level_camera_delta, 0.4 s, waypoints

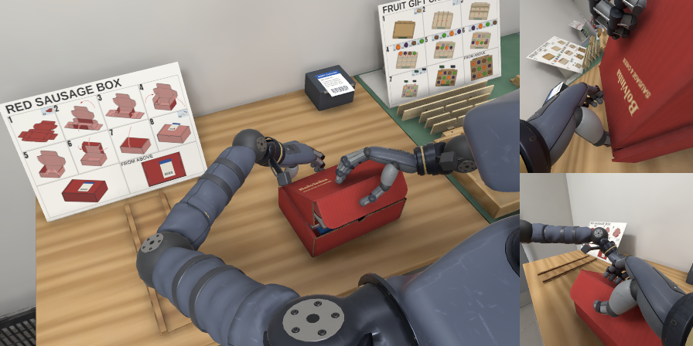R 166 672 563, -65 69 -31, -69 -35 64, 51, tips 16 13 125, 21 79 125, 4 80 125, -12 80 121, -27 81 110. L 79 780 687, 15 98 9, -86 17 -49, 73, tips 14 -3 124, 21 -90 125, 4 -91 125, -12 -91 122, -27 -92 108. Base. Camera 832, -3 74 67, 100 4 0

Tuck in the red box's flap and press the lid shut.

R496518511515500517499t498502499i500499500m500500500r500500501l500500500 L500500500500499500501t503500500i500500500m500500500r500500500l500500500 B499500500
